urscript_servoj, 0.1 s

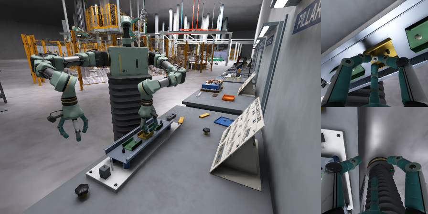R joints 88 50 -101 84 -117 92 -10, 542 -352 135, 0 1 -100, -96 -29 0, 69, tips 0 -42 147, 37 21 147, -37 21 146. L joints 76 8 -91 76 -134 101 -14, 528 -7 87, -1 0 -100, 63 -77 0, 17, tips 0 18 146, 13 -9 145, -14 -8 146. Torso joints 448. Base. Camera 1271 -225 492, -88 35 -33, 37 93 1
servoj([1.5301, 0.8759, -1.7635, 1.4683, -2.0483, 1.6014, -0.1705]) # right
rq_move(132) # right
set_thumb([0.000, -0.042, 0.147]) # right
set_index([0.037, 0.021, 0.147]) # right
set_middle([-0.037, 0.021, 0.146]) # right
servoj([1.3230, 0.1481, -1.5832, 1.3202, -2.3324, 1.7573, -0.2443]) # left
rq_move(224) # left
set_thumb([0.000, 0.018, 0.146]) # left
set_index([0.013, -0.009, 0.145]) # left
set_middle([-0.014, -0.008, 0.146]) # left
set_torso([0.448])
set_base([0.000, 0.000, 0.0000])

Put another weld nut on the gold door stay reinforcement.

rq_move(131) # right
set_thumb([0.000, -0.043, 0.146]) # right
set_middle([-0.037, 0.022, 0.146]) # right
servoj([1.3614, 0.1891, -1.5761, 1.3841, -2.3160, 1.7920, -0.2337]) # left
rq_move(211) # left
set_thumb([0.000, 0.017, 0.146]) # left
set_index([0.020, -0.011, 0.147]) # left
set_middle([-0.017, -0.009, 0.147]) # left
set_base([0.000, 0.000, 0.0003])
